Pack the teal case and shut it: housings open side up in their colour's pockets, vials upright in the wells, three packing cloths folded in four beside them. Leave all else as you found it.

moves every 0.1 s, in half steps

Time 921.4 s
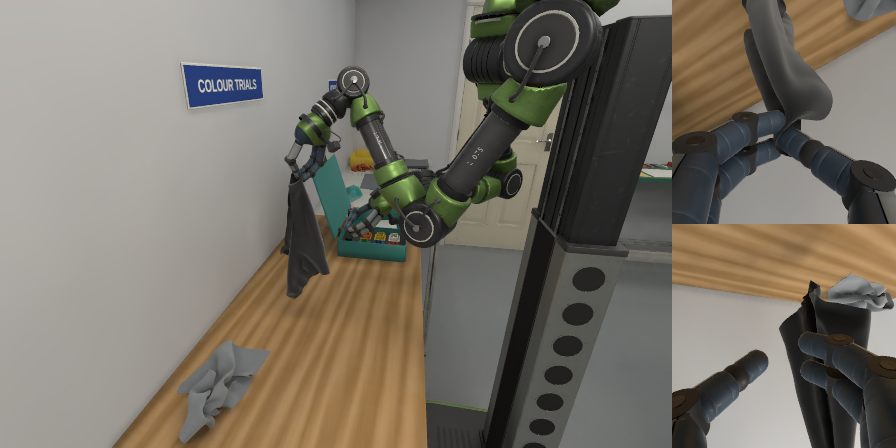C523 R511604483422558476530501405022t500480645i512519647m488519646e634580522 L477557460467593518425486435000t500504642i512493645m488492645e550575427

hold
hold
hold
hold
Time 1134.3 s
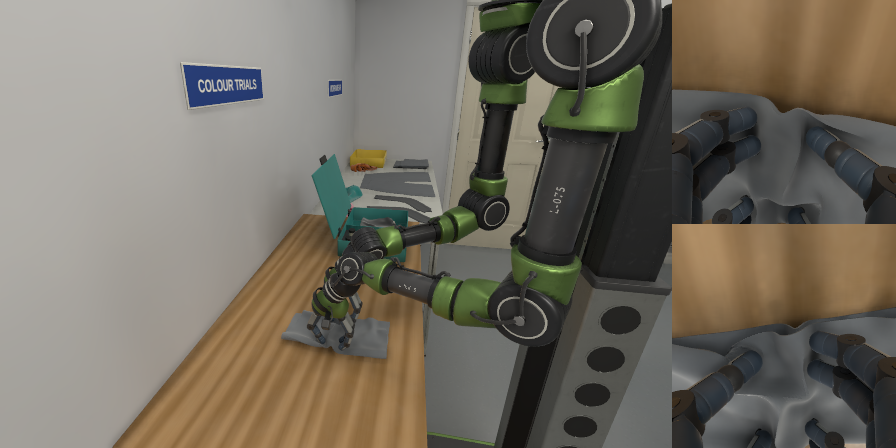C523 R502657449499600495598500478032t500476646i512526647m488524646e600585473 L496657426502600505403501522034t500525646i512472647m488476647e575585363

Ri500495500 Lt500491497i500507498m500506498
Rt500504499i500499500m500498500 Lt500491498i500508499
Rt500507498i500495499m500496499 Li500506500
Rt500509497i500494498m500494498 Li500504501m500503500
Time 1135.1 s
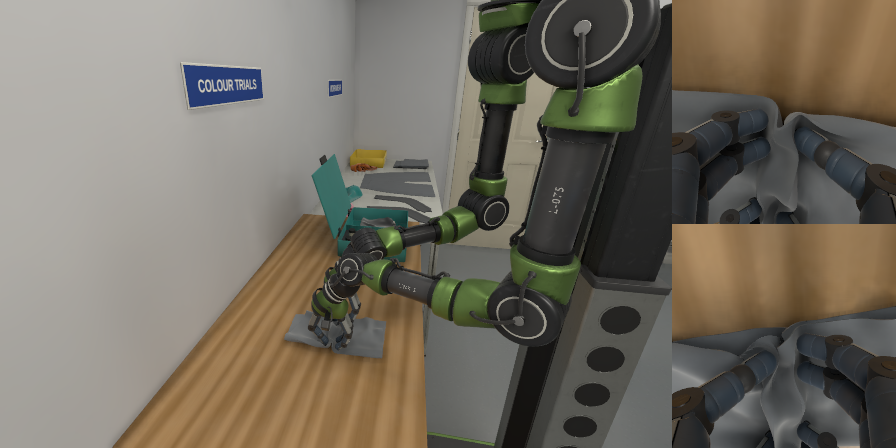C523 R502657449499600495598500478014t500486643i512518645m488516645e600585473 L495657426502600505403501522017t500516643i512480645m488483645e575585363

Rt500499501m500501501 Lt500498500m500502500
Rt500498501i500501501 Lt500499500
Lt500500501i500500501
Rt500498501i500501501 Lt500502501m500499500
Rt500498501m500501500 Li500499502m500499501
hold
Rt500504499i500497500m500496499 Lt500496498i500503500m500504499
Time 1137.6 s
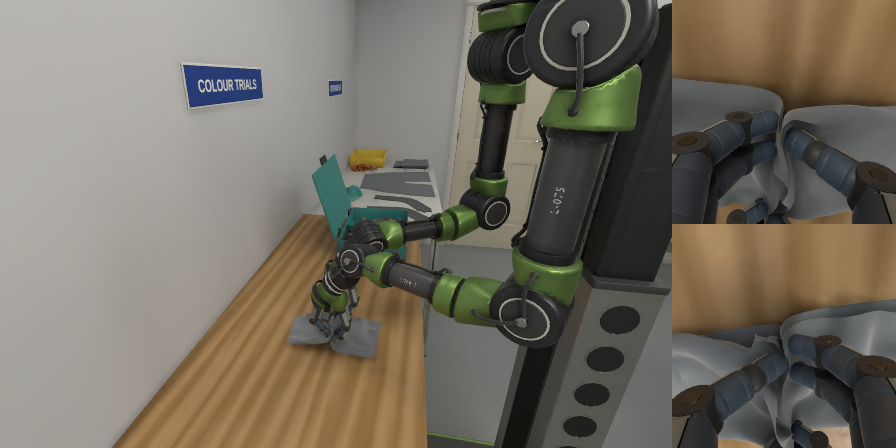C523 R502651449499600495598500478000t500493642i512511645m488510645e602585473 L495651426502600505403500522001t500507642i512489644m488490645e576585362

R502462499m500487494 L504462499t500487494i500511496
R502468499 L504468499
R502476499 L504476499
Lm500513495
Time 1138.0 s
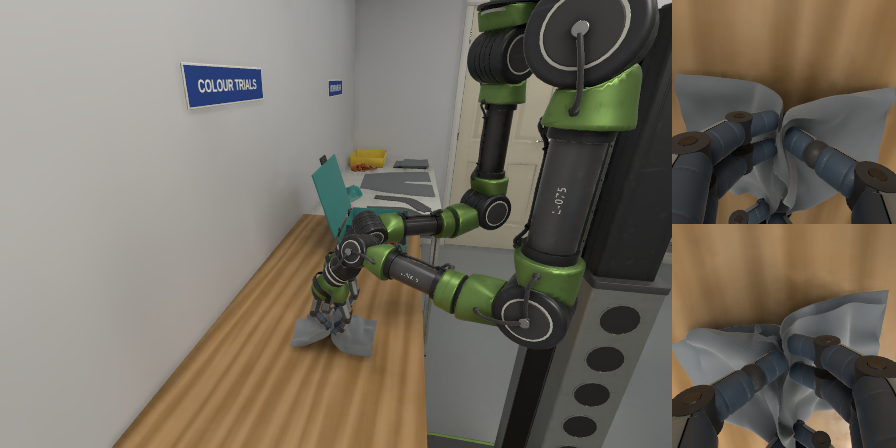C523 R502646449499600495598500478000t500493642i512510645m488510645e602585474 L496646426502600505403500522001t500507642i512489645m488490645e576585362

hold
hold
Lm500513494
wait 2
Li500512495
R502494499 L502494499
R502484499 L502484499
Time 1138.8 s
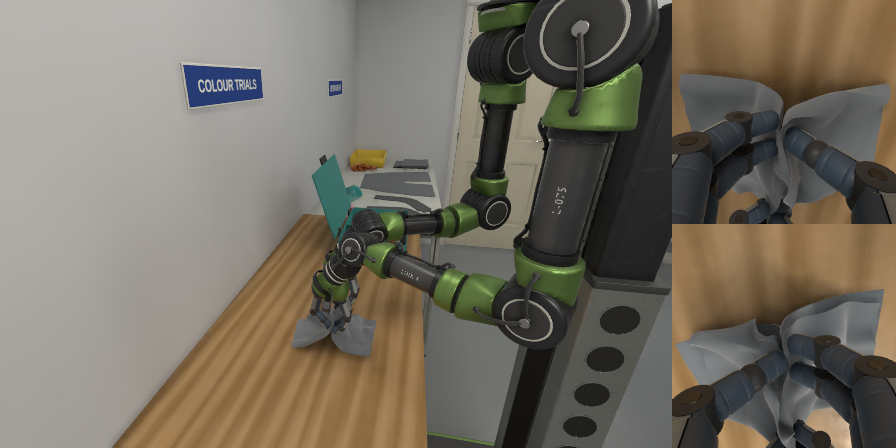C523 R502644449499600495598500478000t500493642i512510645m488510645e602585474 L496644426502600505403501522001t500507642i512489645m488490645e576585362

R502470499 L502470499
R502456499 L502456499
R502446499 L504444499
R504440501 L506440498
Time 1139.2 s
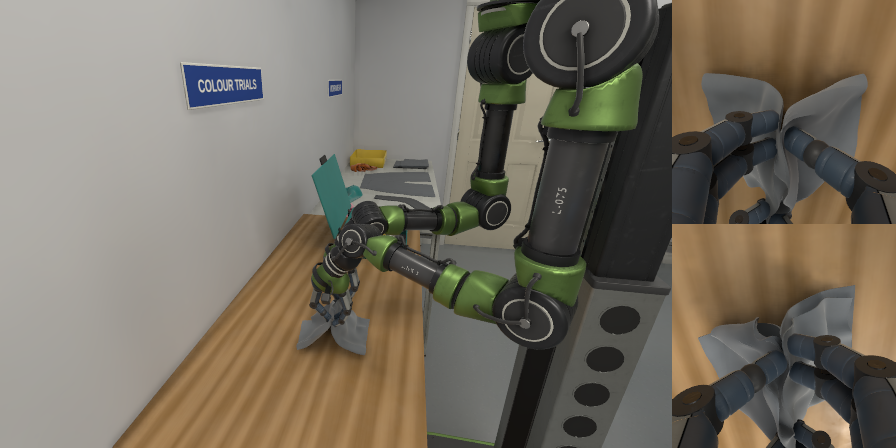C523 R502638449499600495598500478000t500493642i512510645m488510645e602585474 L496638426501600505403500522001t500507642i512489645m488490645e576585362

R504438501 L508438498
R506438498 L508438499
R508438498 L510438499
R511436496 L512438498
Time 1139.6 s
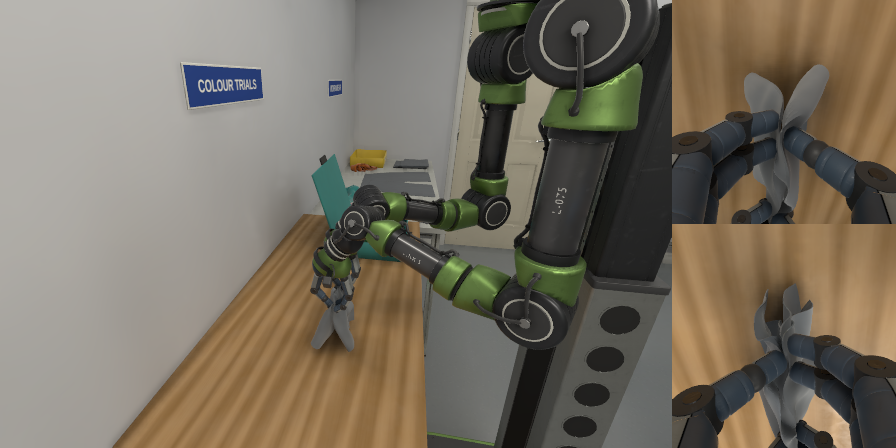C523 R502628449499600495598500478000t500493642i512510645m488510645e602585473 L497628426501600505403500522001t500507642i512489645m488490645e576585362

R516436497 L516438497
R520440496 L520438496
R523444495 L523442495
R527450493 L525450494
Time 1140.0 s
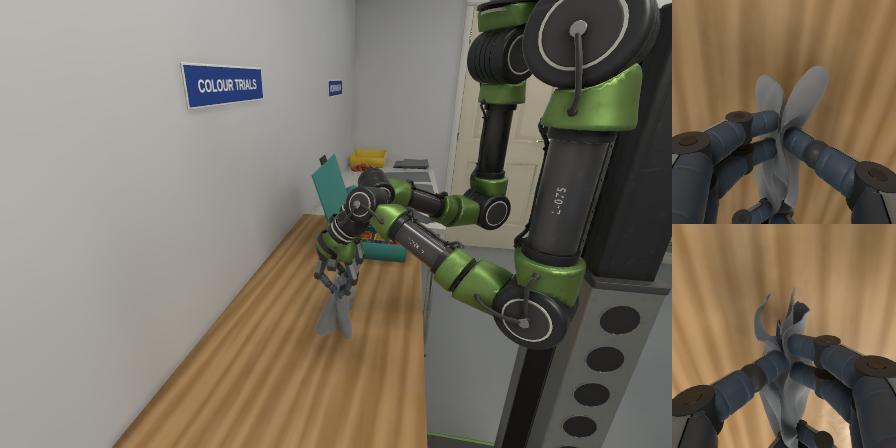C523 R505617448499600495598500478000t500493642i512510645m488510645e602585474 L500617426501600505403500522001t500507642i512489645m488490645e576585362

R531454492 L529456493
R537458492 L536460493
R543462490 L543460490
R549464491 L549464489
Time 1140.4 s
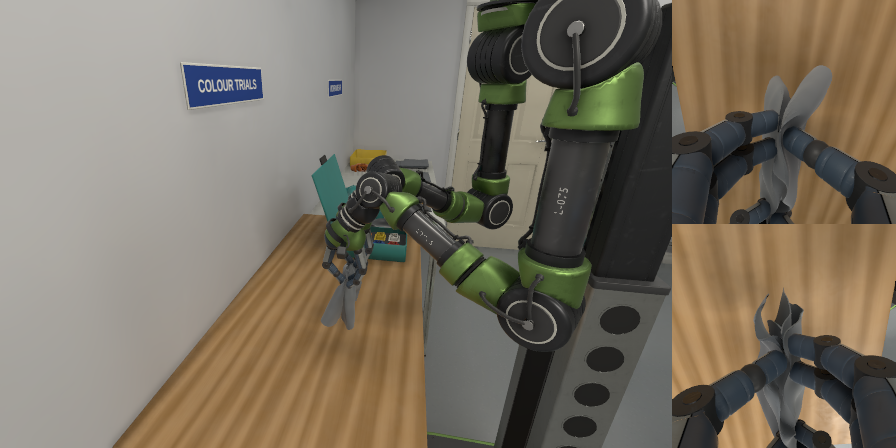C523 R511610447499600495598500478000t500493642i512510645m488510645e604585475 L505610424501600505403500522001t500507642i512489645m488490645e578585360

R553466489 L555466487
R559470487 L559470487
R559476487 L559476487
R551482488 L551482488
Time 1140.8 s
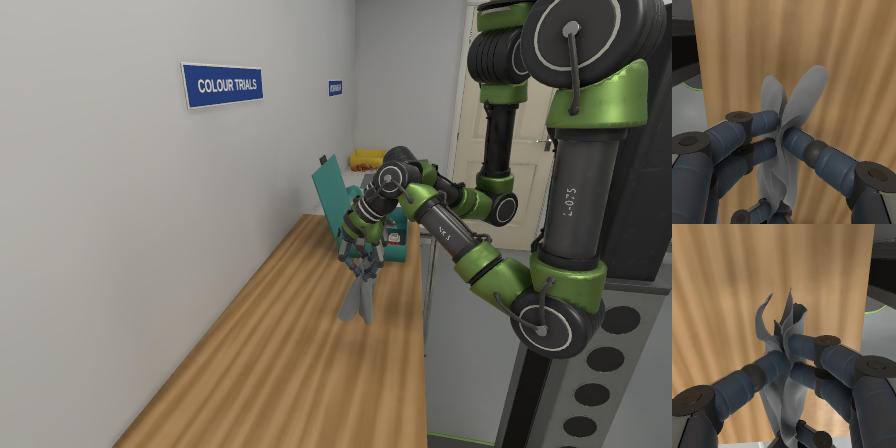C523 R519605445499600495598500478000t500493642i512510645m488510645e609584478 L513605423501600505403500522001t500507642i512489645m488490645e581584355

R537488490 L539488490
R522494495
hold
hold
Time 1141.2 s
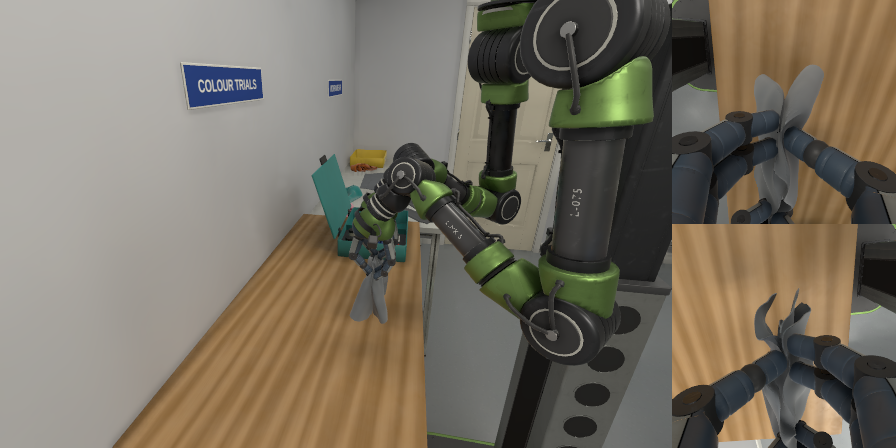C523 R525603444499600495598500478000t500493642i512510645m488510645e611584480 L519603421501600505403500522001t500507642i512489645m488490645e583584352

hold
hold
hold
hold
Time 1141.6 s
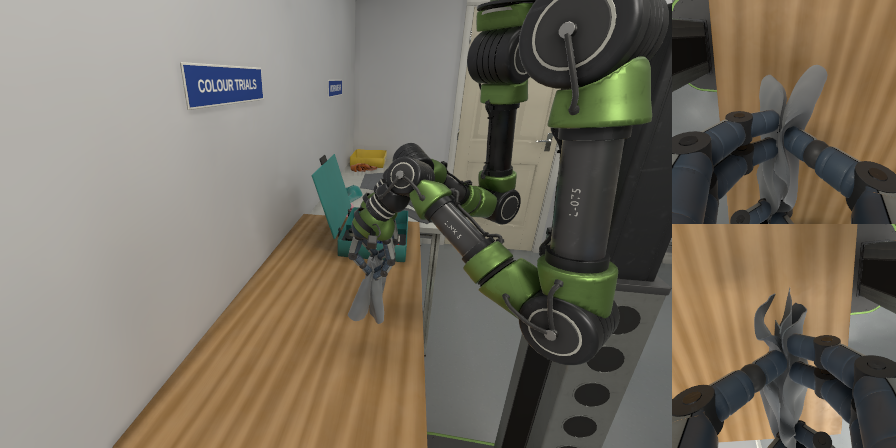C523 R525603444499600495598500478000t500493642i512510645m488510645e611584480 L519603421502600505403501522001t500507642i512489645m488490645e583584352

hold
hold
hold
hold
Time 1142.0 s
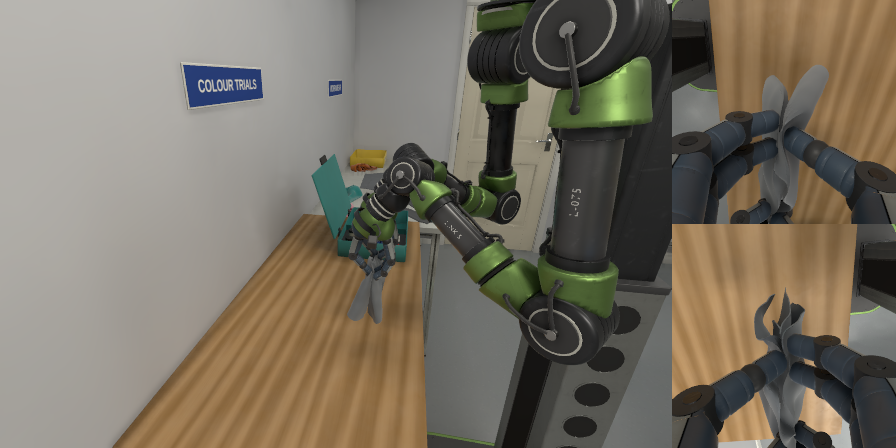C523 R525603444499600495598500478000t500493642i512510645m488510645e611584480 L519603421502600505403501522001t500507642i512489645m488490645e583584352

hold
hold
hold
hold
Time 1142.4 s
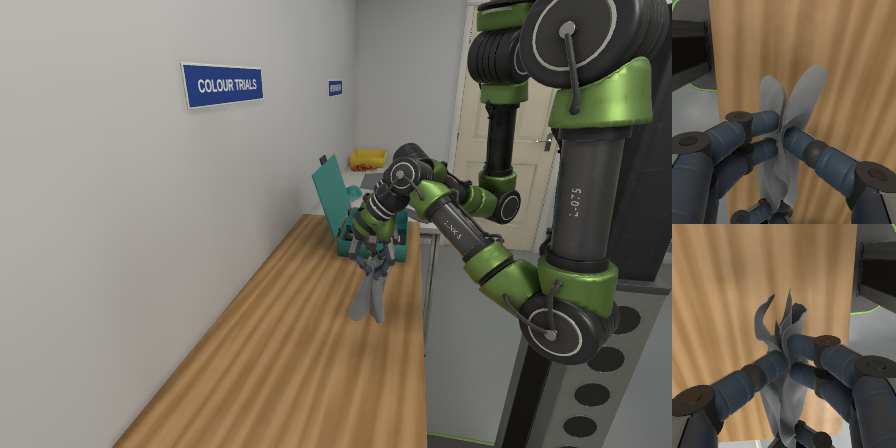C523 R525603444499600495598500478000t500493642i512510645m488510645e611584480 L519603421502600505403501522001t500507642i512489645m488490645e583584352

hold
hold
hold
hold
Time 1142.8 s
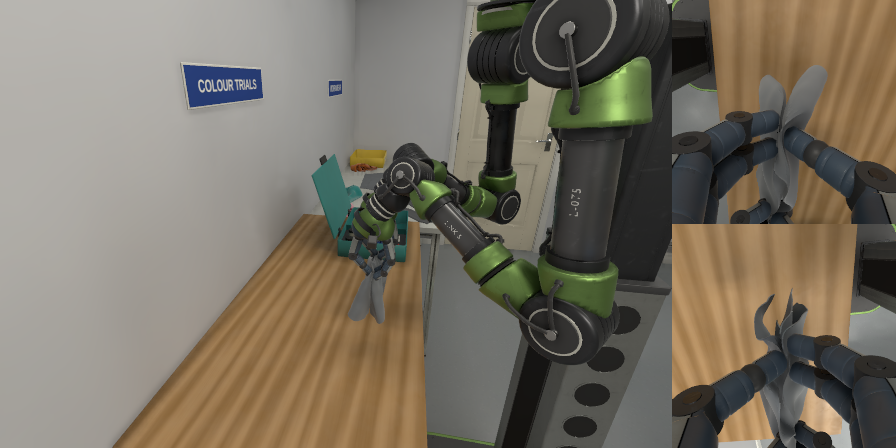C523 R525603444499600495598500478000t500493642i512510645m488510645e611584480 L519603421502600505403501522001t500507642i512489645m488490645e583584352

hold
hold
hold
B499498500
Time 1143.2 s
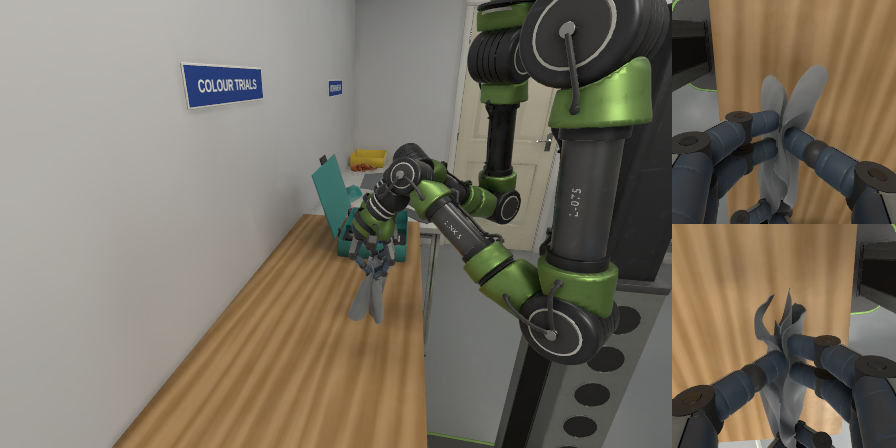C523 R525603444499600495598500478000t500493642i512510645m488510645e611584480 L519603421502600505403501522001t500507642i512489645m488490645e583584352

B497491500
B495481500
B492470500
B489461499
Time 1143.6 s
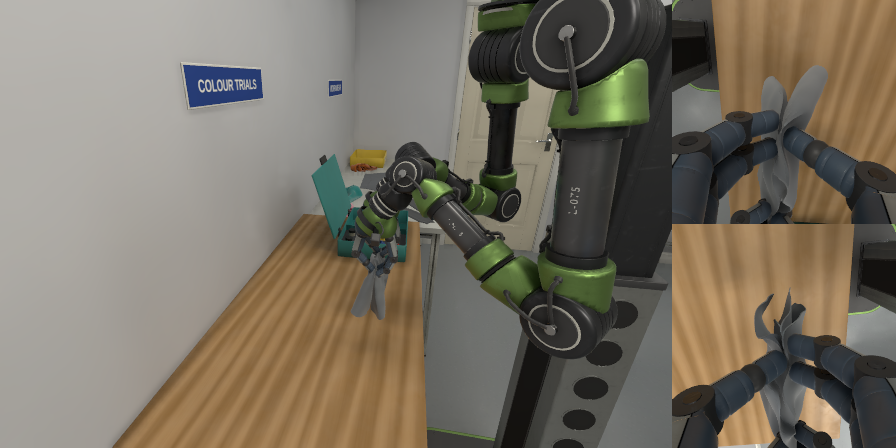C523 R527603447499600495598500478000t500493642i512510645m488510645e615584486 L521603424502600506403501522001t500507642i512489645m488490645e586584359

B486452499
L506498506 B484445499
B483440499
B482437499
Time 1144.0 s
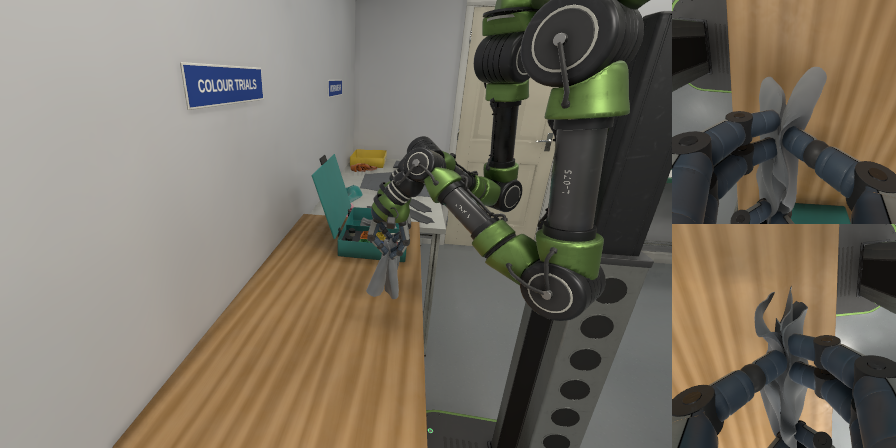C523 R539603471499600495597500478000t500493642i512510645m488510645e626584506 L534603448502600505403501523001t500507642i512489645m488490645e597584379

B481435499
B481434499
B481435499
B482438499
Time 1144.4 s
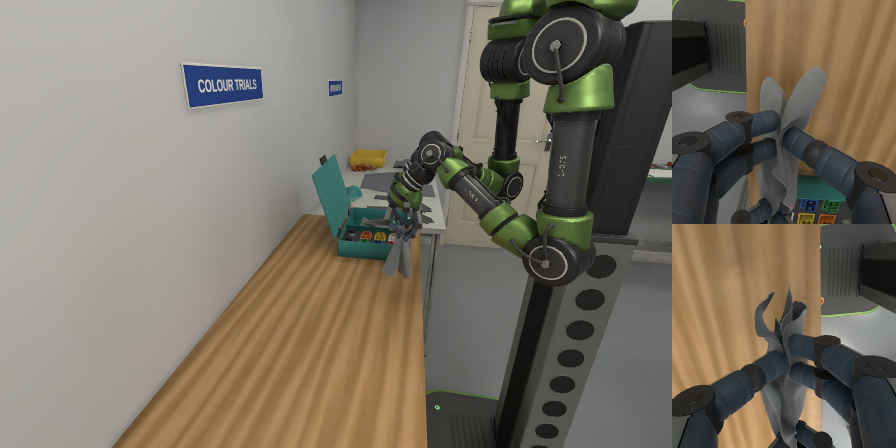C523 R553603496499600495597500477000t500493642i512510645m488510645e640584531 L547603473502600505403501523001t500507642i512489645m488490645e610584404

B484442499
B486448499
B487456499
L498500494502500499500 B489465499
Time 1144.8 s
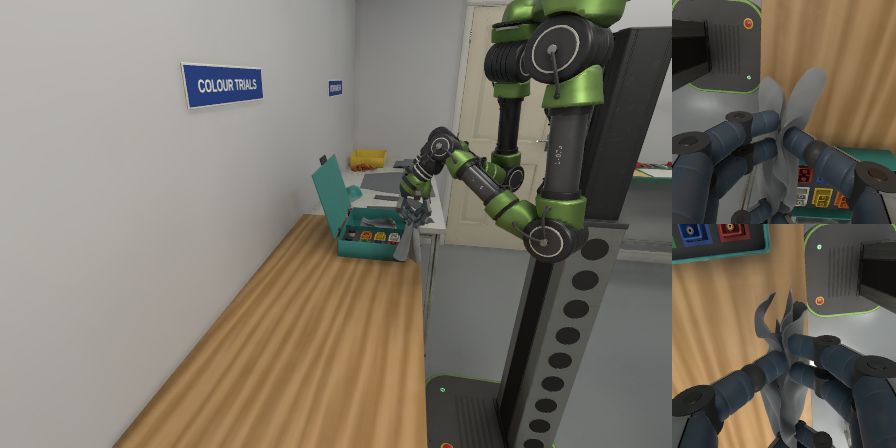C523 R564603518499600494597500477000t500493642i512510645m488510645e651584552 L559603495502600505403500523001t500507642i512489645m488490645e621584425

B493475499
B496485500
B498493500
B499493500
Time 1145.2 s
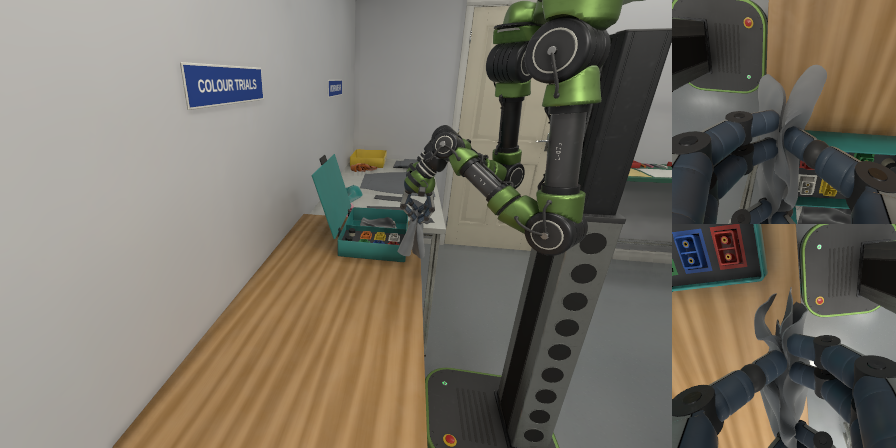C523 R568603524499600494597500477000t500493642i512510645m488510645e655584559 L563603501502600505403500523001t500507642i512489645m488490645e625584431

B500485500
B500474500
B500464500
B499456500
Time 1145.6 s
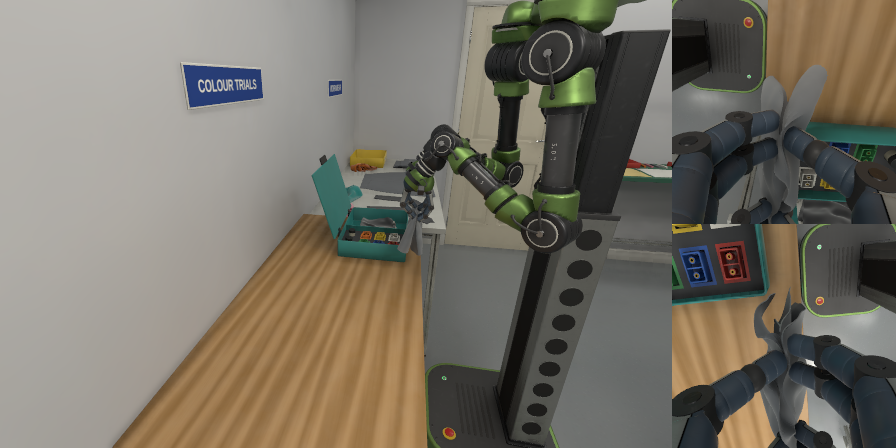C523 R569603529499600495597500477000t500493642i512510645m488510645e657584568 L563603506502600506403501523001t500507642i512489645m488490645e627584441

B499449500
B499443500
B500438500
B499436500
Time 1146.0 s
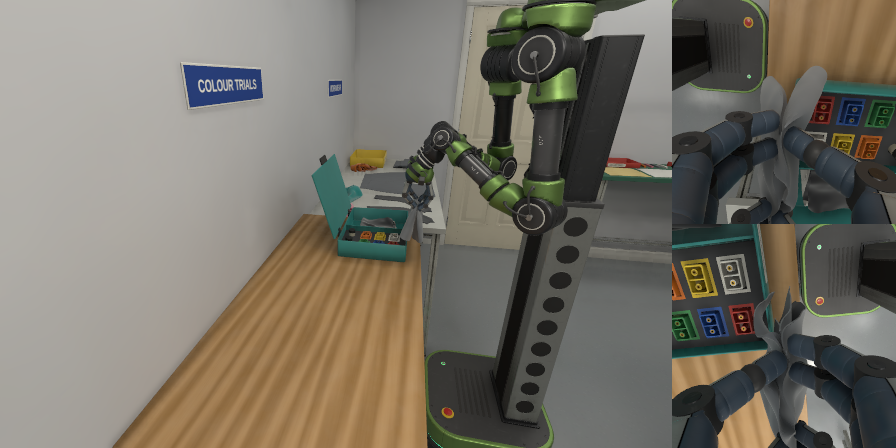C523 R575603552499600495597500477000t500493642i512510645m488510645e663584591 L569603530502600505403500523001t500507642i512489645m488490645e633584463

B499435500
B499435500
B499436500
B499439500
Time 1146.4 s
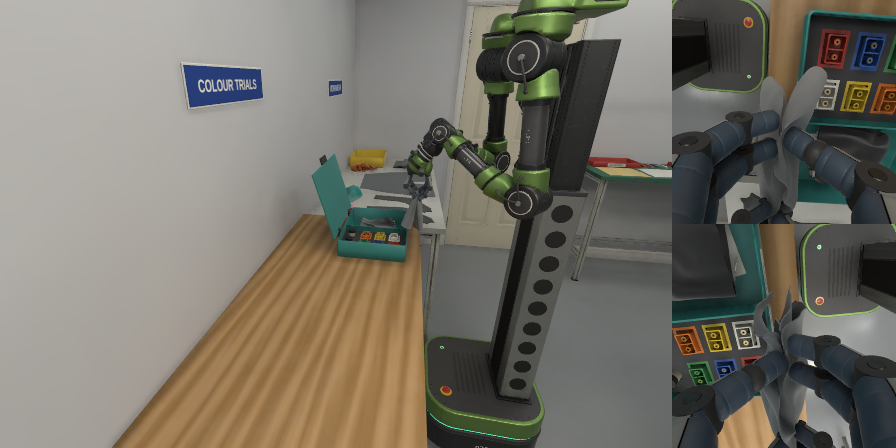C523 R581603579499600495597500477000t500493642i512510645m488510645e669584617 L575603556502600505403501523001t500507642i512489645m488490645e639584490

B499444500
B500451500
B500459500
B500468500
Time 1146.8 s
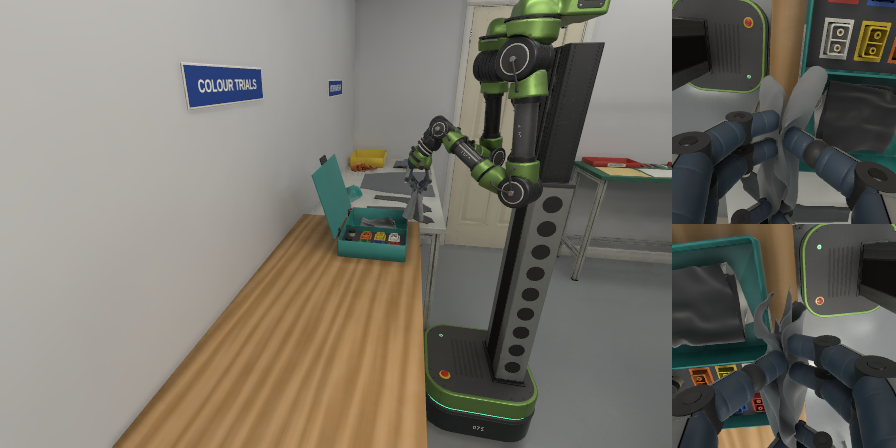C523 R587603604499600494597500477000t500493642i512510645m488510645e674584638 L581603581502600505403501523001t500507642i512489645m488490645e644584510

B499477500
B499487500
hold
hold
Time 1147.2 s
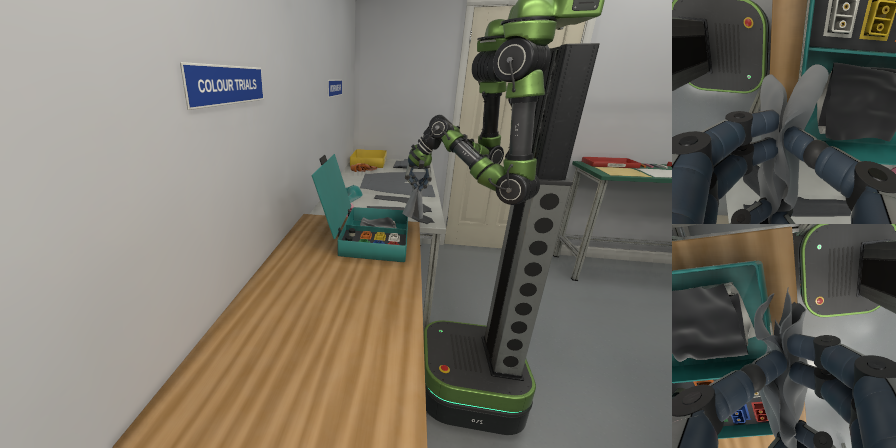C523 R589603610499600494597500477000t500493642i512510645m488510645e676584644 L583603587502600505403501523001t500507642i512489645m488490645e646584517

hold
hold
hold
hold
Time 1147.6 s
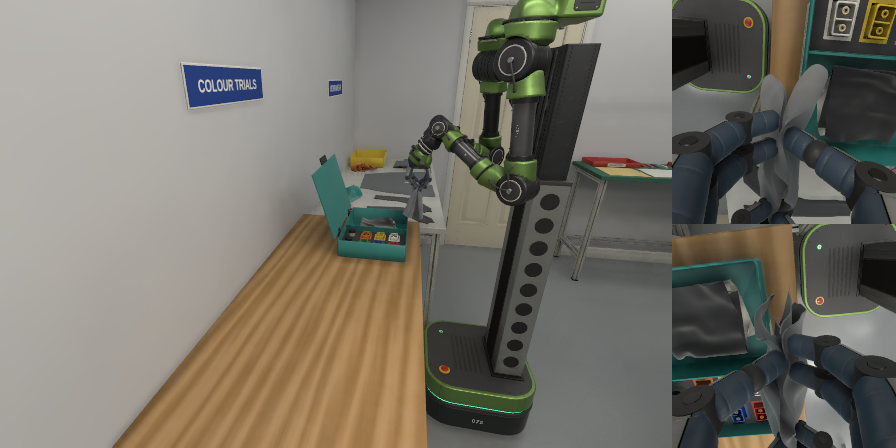C523 R588603608499600495597500477000t500493642i512510645m488510645e676584644 L583603586502600506403501523001t500507642i512489645m488490645e646584517

hold
hold
hold
hold
